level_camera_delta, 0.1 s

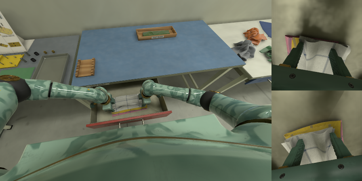R 51 655 256, -14 99 -1, 16 1 -99, 58. L -172 655 217, 14 99 2, -15 0 99, 58. Base. Camera 1402, 0 88 47, 100 0 0

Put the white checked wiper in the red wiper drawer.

R500491500500500500500 L500491500500500500500
